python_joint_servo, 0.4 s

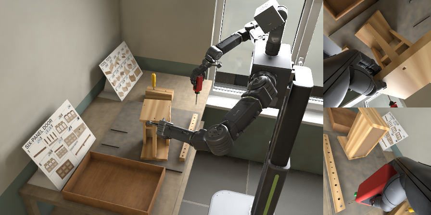R joints 73 82 -97 129 64 -35 18, 409 -235 1108, 0 6 -100, 78 63 3, 36, tips 4 16 103, 15 62 105, 3 66 105, -13 58 102, -24 60 92. L joints 53 63 -75 93 127 -46 102, 507 183 1104, 20 -98 0, 0 0 100, 9, tips 14 -27 104, 21 -48 106, 6 -49 105, -9 -36 47, -18 -35 42. Torso joints 936. Base. Camera 175 1445 2134, 21 -78 -58, -96 -28 2
right.servo_j([1.279, 1.425, -1.690, 2.253, 1.117, -0.614, 0.308])
right.gripper.move(0.036)
right.move_thumb(0.004, 0.016, 0.103)
right.move_index(0.015, 0.062, 0.105)
right.move_middle(0.003, 0.066, 0.105)
right.move_ring(-0.013, 0.058, 0.102)
right.move_little(-0.024, 0.060, 0.092)
left.servo_j([0.917, 1.093, -1.313, 1.623, 2.214, -0.794, 1.772])
left.gripper.move(0.009)
left.move_thumb(0.014, -0.027, 0.104)
left.move_index(0.021, -0.048, 0.106)
left.move_middle(0.006, -0.049, 0.105)
left.move_ring(-0.009, -0.036, 0.047)
left.move_little(-0.018, -0.035, 0.042)
torso.move(0.936)
base.move(0.000, 0.000, 0.000)

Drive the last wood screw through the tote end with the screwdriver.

right.servo_j([1.218, 1.372, -1.811, 2.176, 0.910, -0.481, 0.426])
right.gripper.move(0.021)
right.move_thumb(0.013, 0.061, 0.080)
right.move_index(0.017, 0.033, 0.094)
right.move_middle(0.004, 0.048, 0.100)
right.move_ring(-0.010, 0.053, 0.101)
left.servo_j([0.916, 1.092, -1.312, 1.622, 2.216, -0.793, 1.769])
left.gripper.move(0.000)
left.move_thumb(0.021, -0.072, 0.071)
left.move_index(0.012, -0.016, 0.084)
left.move_middle(0.003, -0.025, 0.089)
left.move_little(-0.018, -0.035, 0.043)
